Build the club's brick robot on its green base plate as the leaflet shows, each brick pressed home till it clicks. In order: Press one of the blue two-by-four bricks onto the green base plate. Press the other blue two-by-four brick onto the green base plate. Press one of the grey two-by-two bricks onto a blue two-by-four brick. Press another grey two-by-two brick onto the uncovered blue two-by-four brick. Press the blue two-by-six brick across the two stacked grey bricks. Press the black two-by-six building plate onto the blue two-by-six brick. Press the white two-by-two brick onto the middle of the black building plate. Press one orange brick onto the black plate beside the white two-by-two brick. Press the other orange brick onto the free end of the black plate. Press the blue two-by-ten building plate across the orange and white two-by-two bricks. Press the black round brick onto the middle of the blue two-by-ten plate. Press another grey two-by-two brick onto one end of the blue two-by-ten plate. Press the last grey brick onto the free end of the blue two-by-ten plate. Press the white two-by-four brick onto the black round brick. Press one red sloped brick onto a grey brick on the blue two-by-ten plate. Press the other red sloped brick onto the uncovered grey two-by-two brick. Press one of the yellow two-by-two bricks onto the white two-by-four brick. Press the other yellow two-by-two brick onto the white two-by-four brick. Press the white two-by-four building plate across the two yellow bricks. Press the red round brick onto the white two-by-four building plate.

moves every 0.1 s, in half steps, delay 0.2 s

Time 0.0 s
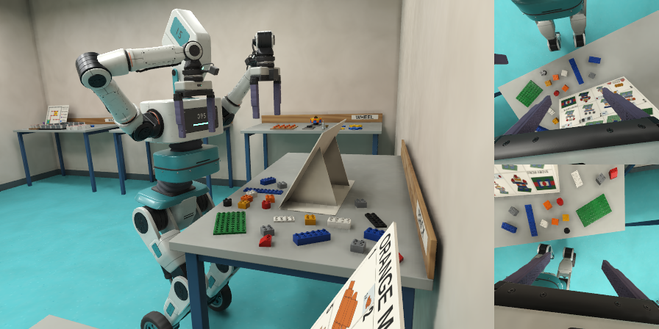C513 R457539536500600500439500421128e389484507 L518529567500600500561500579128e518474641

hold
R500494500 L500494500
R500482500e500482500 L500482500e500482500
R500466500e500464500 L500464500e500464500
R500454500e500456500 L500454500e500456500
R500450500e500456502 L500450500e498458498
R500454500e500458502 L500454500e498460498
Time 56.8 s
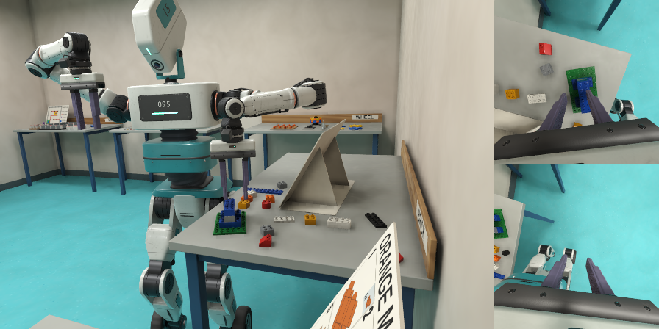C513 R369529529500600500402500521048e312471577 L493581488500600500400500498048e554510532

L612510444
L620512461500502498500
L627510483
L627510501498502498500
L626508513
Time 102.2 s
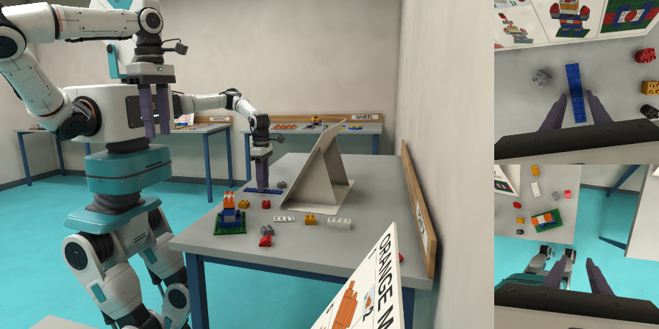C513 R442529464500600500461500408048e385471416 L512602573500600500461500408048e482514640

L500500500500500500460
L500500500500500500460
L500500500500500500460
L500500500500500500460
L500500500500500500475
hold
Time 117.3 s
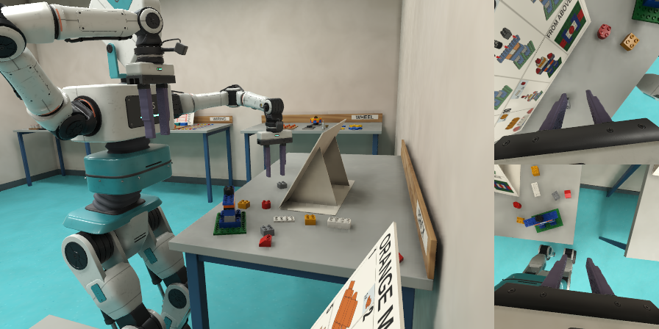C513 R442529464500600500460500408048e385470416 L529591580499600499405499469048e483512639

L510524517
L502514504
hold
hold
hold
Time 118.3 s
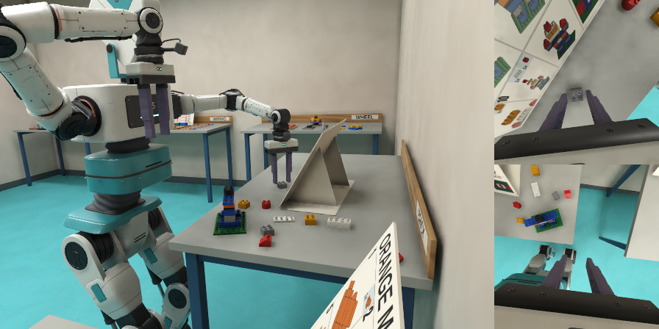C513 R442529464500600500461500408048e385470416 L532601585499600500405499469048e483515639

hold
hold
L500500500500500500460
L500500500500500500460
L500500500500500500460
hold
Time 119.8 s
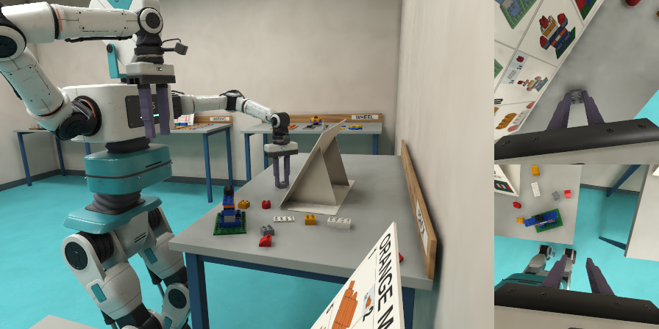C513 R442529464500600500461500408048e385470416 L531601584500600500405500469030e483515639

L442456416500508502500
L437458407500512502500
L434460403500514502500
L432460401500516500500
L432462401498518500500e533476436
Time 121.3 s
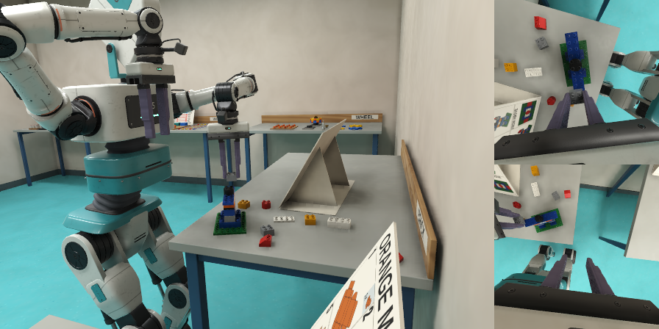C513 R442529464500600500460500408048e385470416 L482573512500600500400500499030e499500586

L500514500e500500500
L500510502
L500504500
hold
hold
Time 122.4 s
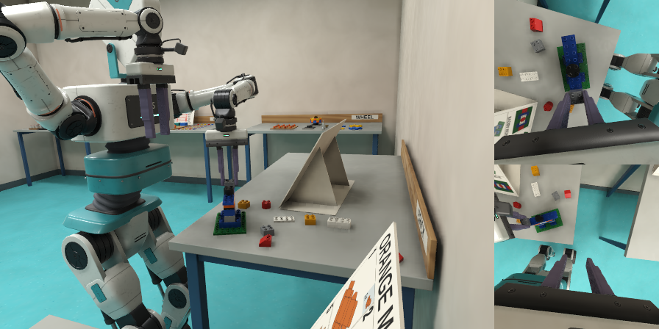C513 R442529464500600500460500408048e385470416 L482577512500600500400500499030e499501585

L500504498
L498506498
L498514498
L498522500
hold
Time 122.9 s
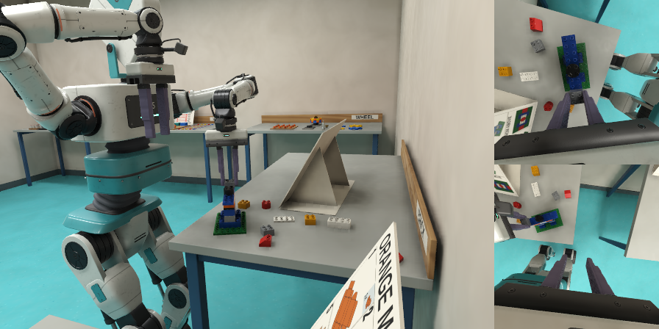C513 R442529464500600500461500408048e385470416 L483577512500600500400500499031e499501585

hold
L500510500
L500500500
hold
hold
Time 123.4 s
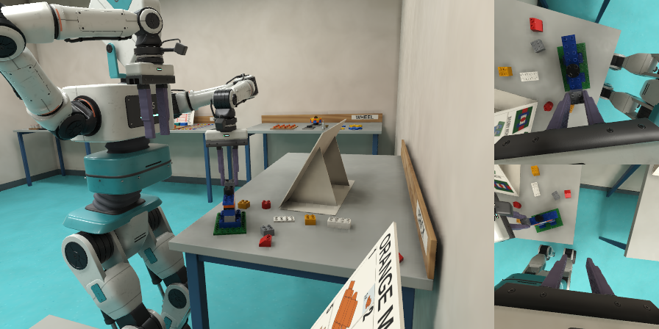C513 R442529464500600500460500408048e385471416 L483577512500600500400500499030e499501585

L500502498
hold
L498500500
L498500502
L500502502
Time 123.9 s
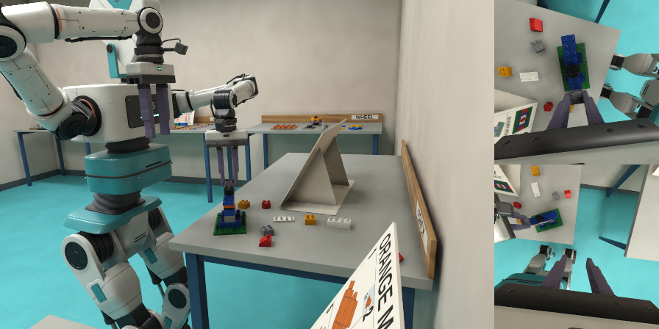C513 R442529464500600500460500408048e385470416 L482577512500600500400500499030e499501585

L502504502
L502512502
L502518500
L502518500
hold
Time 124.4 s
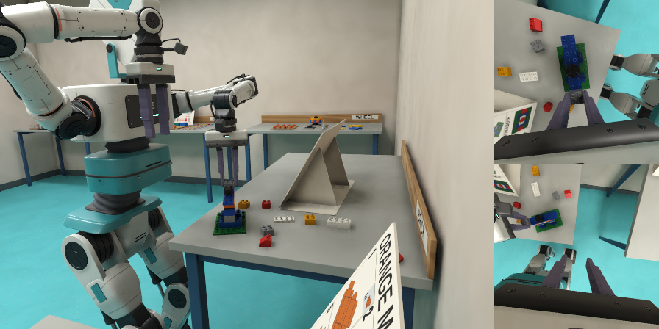C513 R442529464500600500461500408048e385470416 L482578512500600500400500499031e500502585

hold
L502508500
L502500500500500500518
hold
hold
hold
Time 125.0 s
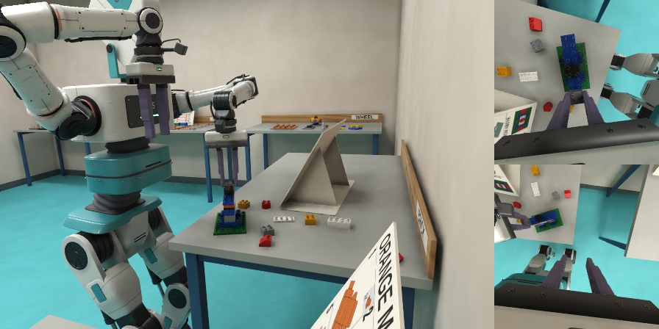C513 R442529464500600500460500408048e385470416 L483578512500600500400500499030e499502585

hold
hold
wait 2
R521520504 L504474502
R545542507500502500500 L513450507
R568562510500514500500 L546444515
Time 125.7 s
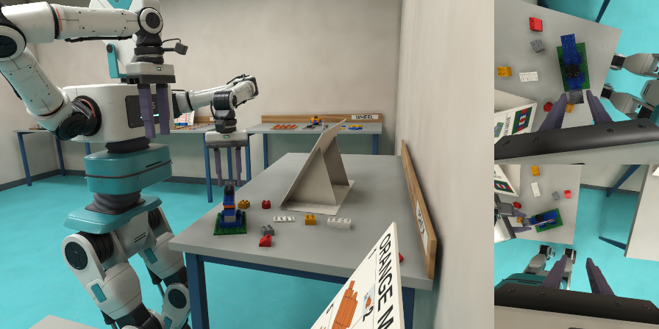C513 R444530464500600500461500408048e386470417 L483576512500600500400500499048e499501585

R584576512500526500500e573500521 L578452527
R590582513500536500500e580502529 L597462535
R592584513500542498500e582510530 L603476538
R592584511500548498500e585516534 L607484538
R592584511500552498500 L607486538502500500500
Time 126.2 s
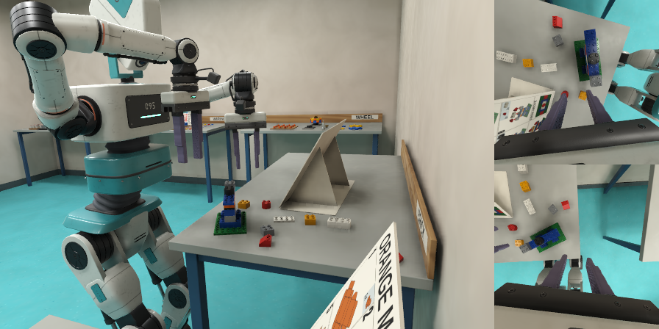C513 R468553468499600500435499424048e407472423 L506563521500600499400500499048e499498595

R592584513500552496500 L605488536
R592584513500552496500 L599488535
R594584513500548498500 L580490527
R592584513500542498500 L555494520
R588584514500530498500e567562554 L529498509
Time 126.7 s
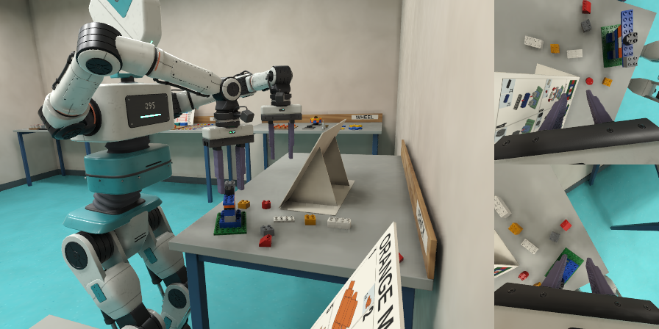C513 R494577472499600500408499462048e431482435 L532560530499600500400499499048e499499597

R582580512500520496500e559566553
R559568507e541558539
R534550502
R516530500
R506516501
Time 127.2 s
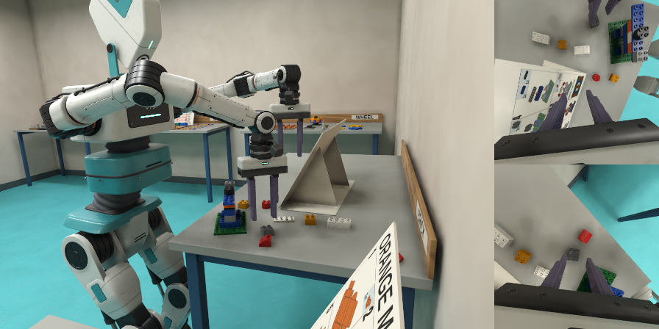C513 R509594474499600500404499473048e445499448 L534560531500600500400500499048e499500596

hold
hold
hold
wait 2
R500518500
R500532500502502500500
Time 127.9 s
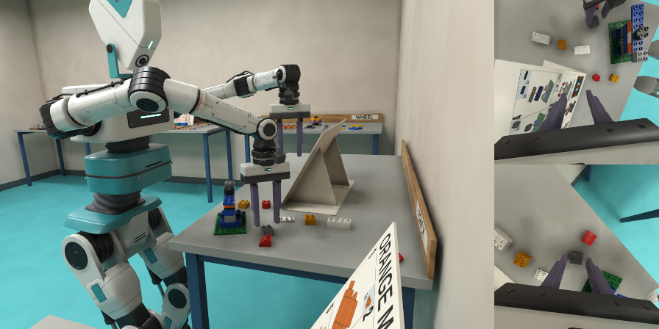C513 R510596474500600500404500473048e445500448 L534560530500600500400500499048e499500596

R500530500 L500500500
R500520498500500500500
hold
hold
R500500500500500500460
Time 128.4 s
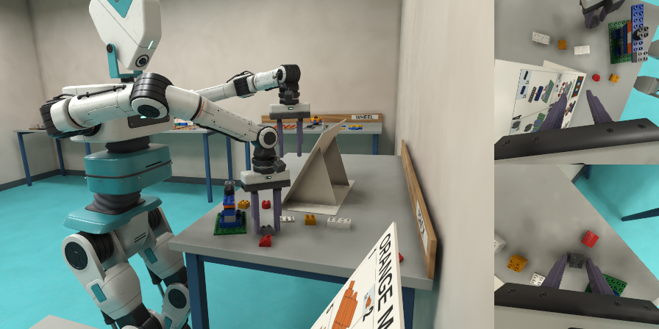C513 R510602474500600500403500474048e446504448 L534560531500600500400500499048e499499596

R500500500500500500460
R500500500500500500460
R500500500500500500460
R500500500500500500490
R500500500500500500490
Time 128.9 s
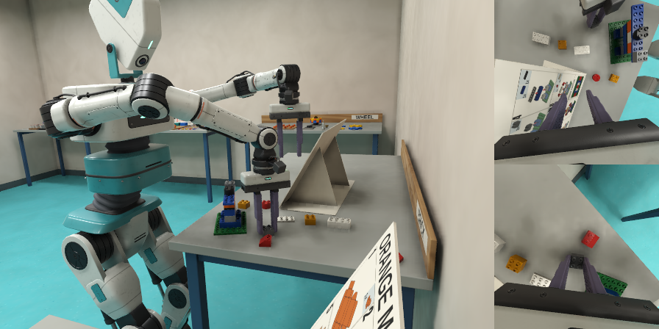C513 R510602474500600500403500474030e446504448 L534560531500600500400500499048e499499597

R500500500500500500490
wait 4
R500476500
R498448500500504500500
R488422503500512500500
R473408507500518500500
R449410510500522502500
R429422516500524502500
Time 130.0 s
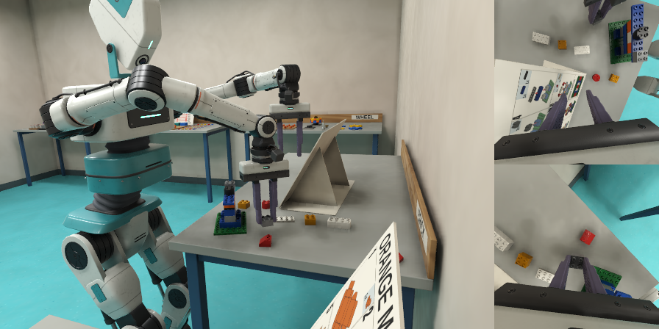C513 R508589474501600500402501480030e442493445 L534560531500600500400500499048e499499596

R414440520500522502500
R410458521500518502500
R429482516500510502500
R453502510
R476516505
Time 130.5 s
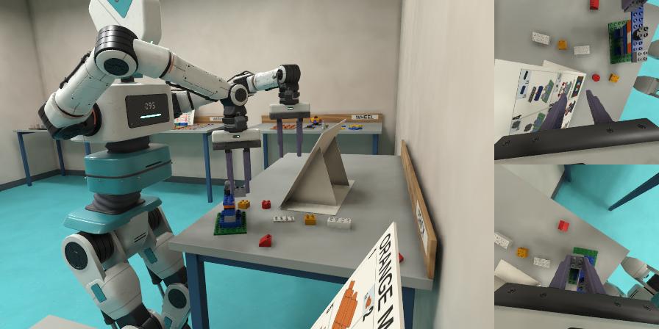C513 R487572479501600500400501499030e429477438 L534560531500600500400500499048e499500596

R494520501
R500516500
R502510500
hold
hold
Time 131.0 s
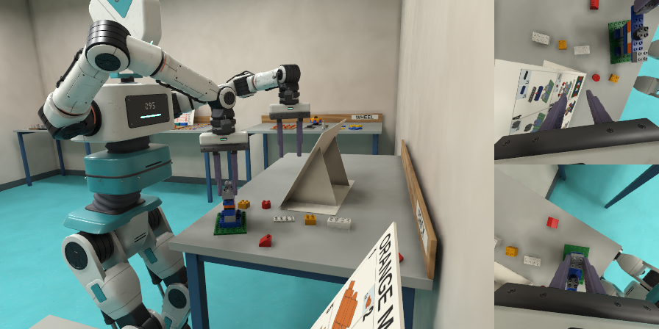C513 R483576480500600500400500499030e429478437 L534560531500600500400500499048e499499596

hold
R500506502500502500500
R500510502
R498508502
hold
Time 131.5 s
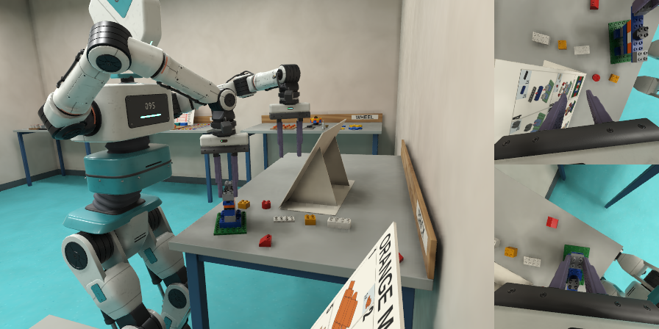C513 R483577480500600500400500500030e430478438 L534560531500600500400500499048e499499597

R500502500
R504502500
R502502498
R500504496
R500512498
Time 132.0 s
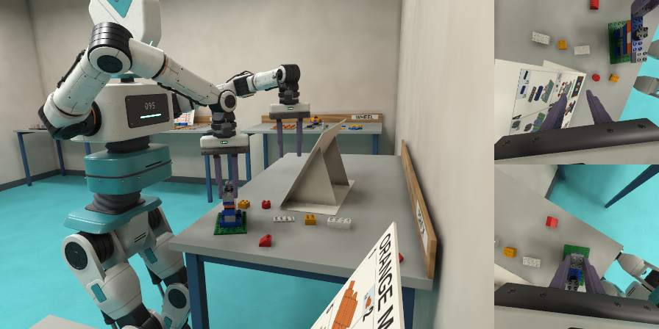C513 R483577480500600500400500500030e430478438 L534560531500600500400500499048e499499597

R498520498
R498520500
hold
hold
R498508498e500498504
R498500498500500502518e498494504
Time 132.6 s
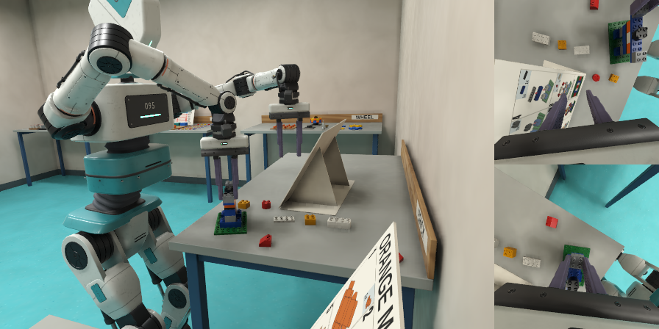C513 R483578480501600500400501500030e430479437 L534560531500600500400500499048e499499596

hold
hold
R500500500
hold
hold
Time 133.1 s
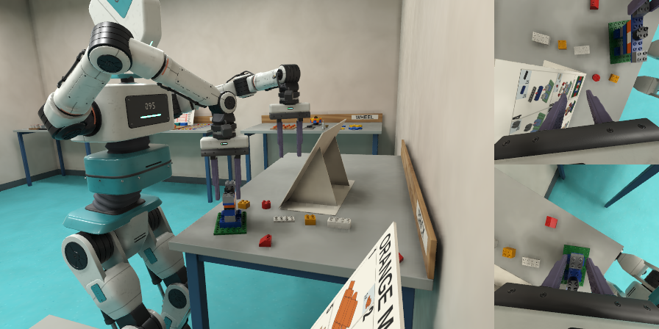C513 R483578480500600500400500500048e430478438 L534560531500600500400500499048e499500597

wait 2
R500476486
R500456464
R499458426
R497474394
R497490377500500500500e450528433
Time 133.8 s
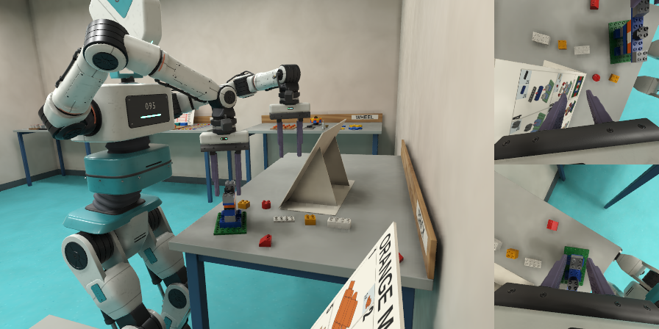C513 R483571471500600500400500500048e424477433 L534560531500600500400500499048e499500596

R498500381e457534441
R499512409
R499520442
R501516472e494520487
hold
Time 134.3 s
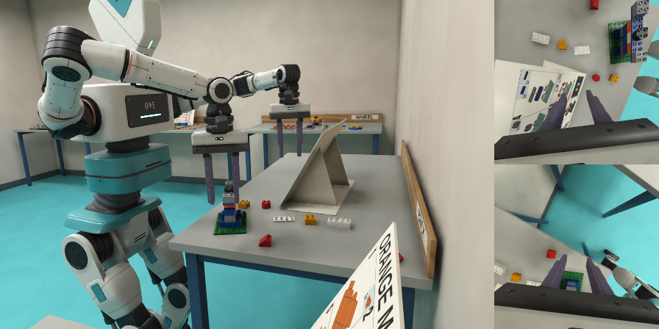C513 R483571446500600501400500500048e415484420 L534560530500600500400500499048e499499597

R500500500
hold
hold
hold
hold
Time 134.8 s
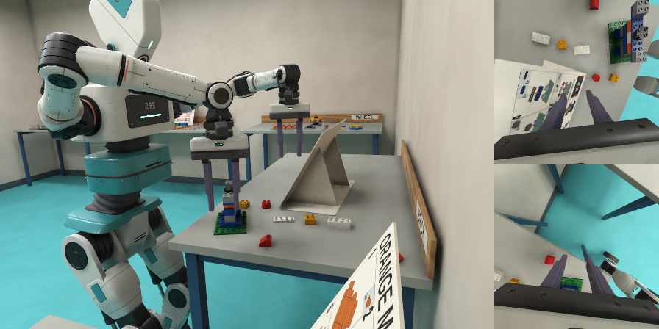C513 R483573444500600500400500500048e414485419 L534560531500600500400500499048e499499597

R502500502
hold
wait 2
B500500503
B499500511
B499500523
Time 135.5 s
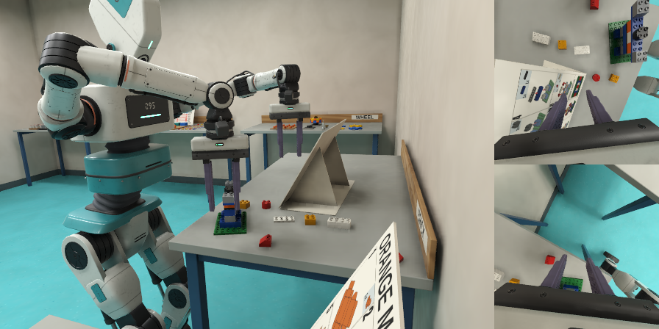C513 R483573444500600500400500500048e415485419 L534560531500600500400500498048e499499597

L500500504 B499500535
R502500502 B498500546
B497500555
R500498502 B497500562
R500498502 B497500568
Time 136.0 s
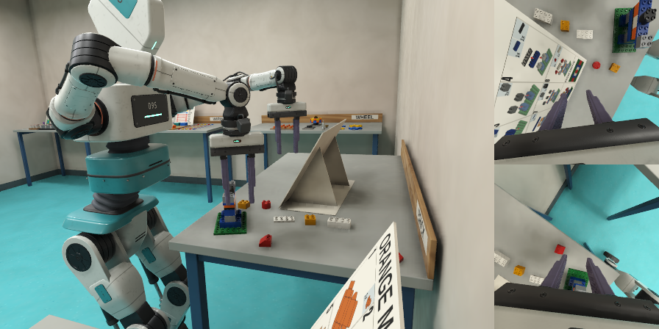C513 R495573459500600500401500485048e432485425 L533560553500600500401500484048e488499613

R500500502 L500500502 B497500573
B496499575
B496499576
B497500574
B497500571
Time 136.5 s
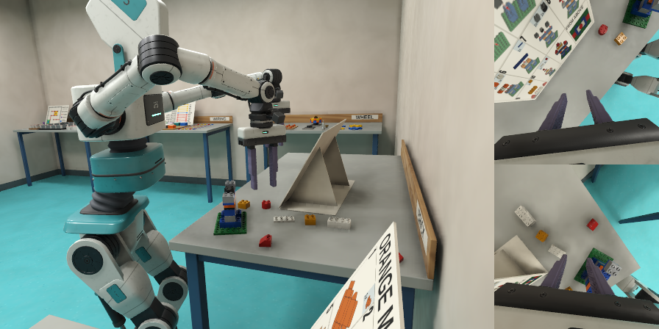C513 R511573493500600500409500458048e460485442 L521560593500600500410500457048e462500638

B497500565
B497500558
B498500549
L502500498 B498500539
R502500498 B499500529
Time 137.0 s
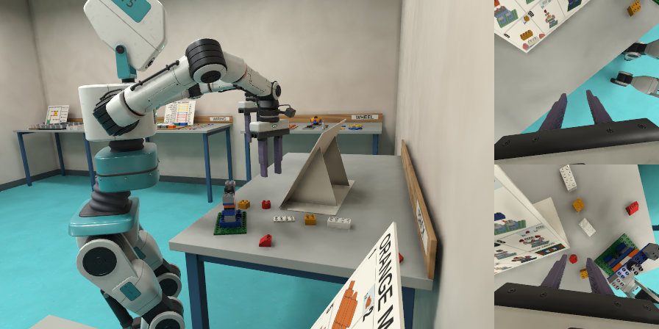C513 R517572524500600500422500438048e479485463 L503560624500600500422500437048e434500654

B499500517
R500500496 L502500498
hold
hold
hold
